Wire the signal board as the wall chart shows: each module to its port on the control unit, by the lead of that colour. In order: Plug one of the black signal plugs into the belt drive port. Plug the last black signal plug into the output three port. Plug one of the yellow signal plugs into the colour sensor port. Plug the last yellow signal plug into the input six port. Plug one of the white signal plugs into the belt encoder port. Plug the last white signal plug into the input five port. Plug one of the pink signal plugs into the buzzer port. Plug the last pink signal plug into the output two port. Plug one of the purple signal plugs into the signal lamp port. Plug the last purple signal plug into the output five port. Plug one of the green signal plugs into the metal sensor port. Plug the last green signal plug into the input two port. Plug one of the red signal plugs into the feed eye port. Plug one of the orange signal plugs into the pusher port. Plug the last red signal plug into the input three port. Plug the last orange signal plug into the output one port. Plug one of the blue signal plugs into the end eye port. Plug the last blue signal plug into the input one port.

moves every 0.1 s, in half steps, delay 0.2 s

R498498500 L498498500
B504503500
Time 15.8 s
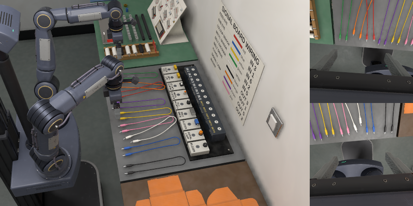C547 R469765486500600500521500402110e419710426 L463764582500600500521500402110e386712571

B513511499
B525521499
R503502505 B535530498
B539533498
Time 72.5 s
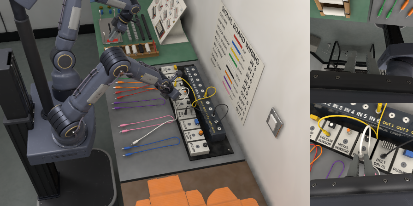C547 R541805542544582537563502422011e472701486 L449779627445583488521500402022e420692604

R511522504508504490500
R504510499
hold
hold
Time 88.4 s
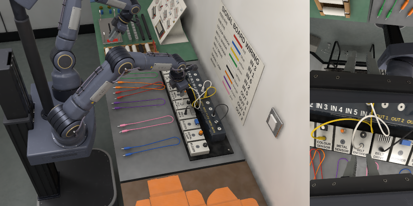C547 R542799542513598513546506411022e474708495 L449779627445583488521500402022e420692604

R421512448484506535500
R423514451482506535500
R423516451482506535500e505506503
R423520451484506535500e507508504
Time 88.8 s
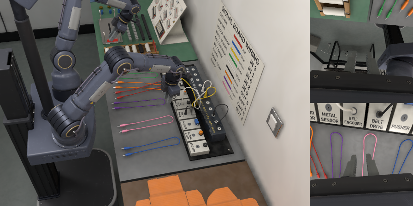C547 R523801530484599500539506408022e474706492 L449779627445583488521500402022e420692604

R423522451484506535500
R423526451484506537500
R426528455484506535500
R428530456484506535500
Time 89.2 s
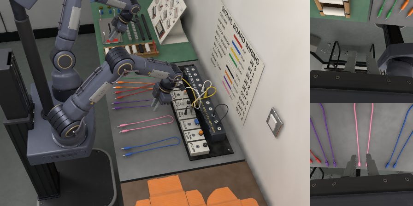C547 R508805521462592491534505406022e475706493 L449779627445583488521500402022e420692604

R425534457484506535500
R436532466485504530500
R450528475489504524500
R470518485493502515500
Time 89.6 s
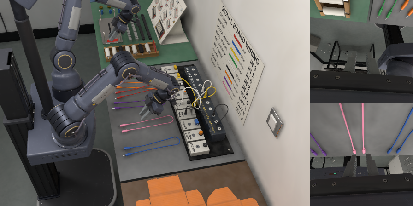C547 R493813512439578483529502404022e479711493 L449779627445583488521500402022e420692604

R488508491
R497500497500500502500
hold
hold
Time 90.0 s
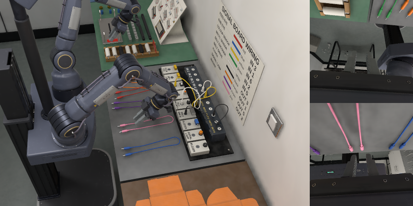C547 R488816510432571481528500404022e482716495 L449779627445583488521500402022e420692604

R481506492
R460516485500498500500
R443532480500496500500
R441544479
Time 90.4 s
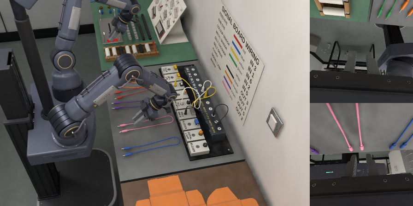C547 R485817509432571481528500404022e482716494 L449779627445583488521500402022e420692604

R454546484500498500500
R473542490
R491528496
R497516497
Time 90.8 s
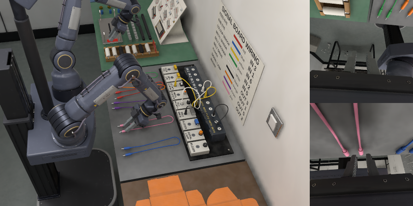C547 R475826505432570479530500405022e482716495 L449779627445583488521500402022e420692604

R498506498500500498500
hold
hold
R498498498500500500478
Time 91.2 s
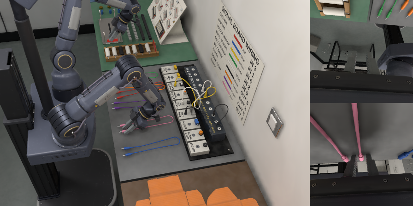C547 R474829505433571479530500405022e483719496 L449779627445583488521500402022e420692604

hold
hold
hold
hold
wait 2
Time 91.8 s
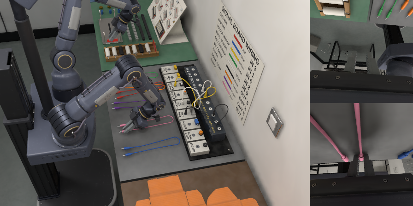C547 R474829505433571479530500405011e483718496 L449779627445583488521500402022e420692604

hold
R504484499502500492500
R511464496503502484500
R524444493506502473500
R537434488507502467500e441422469
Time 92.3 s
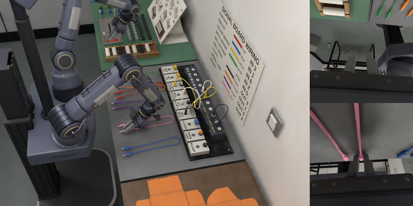C547 R475827505435573479530499405011e482717496 L449779627445583488521500402022e420692604

R548436484508502465500
R558444480508502465500
R567450475506502464500
R569458474506500464500
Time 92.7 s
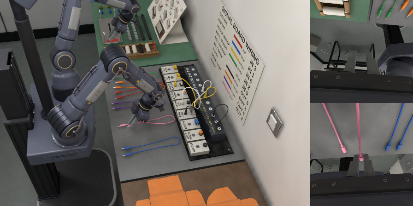C547 R486813502458589486527498404011e468698487 L449779627445583488521500402022e420692604

R573464473508500465500
R576468471510500463500
R578474470508500463500
R580478470508500463500
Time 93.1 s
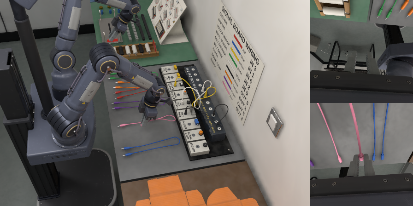C547 R500805497479597490526496404011e462693481 L449779627445583488521500402022e420692604

R578482470510500463500
R580486470510500463500
R580490468510500463500
R584494469510502463500
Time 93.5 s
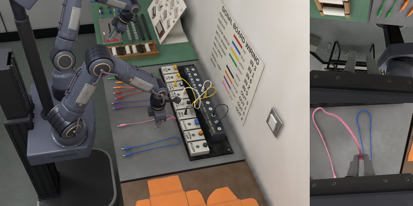C547 R517801491506600497525496403011e459690474 L449779627445583488521500402022e420692604

R584498469510504463500
R584502469510506463500
R582508471510506463500
R582514472510508463500
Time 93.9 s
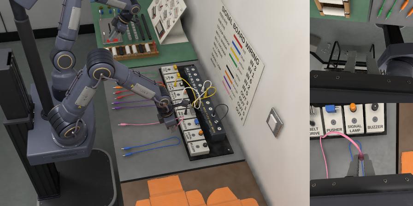C547 R535800485532595504522496403011e461690469 L449779627445583488521500402022e420692604

R577522476508510463500
R570530480508510465500
R558536486507510469500
R547538490508510473500
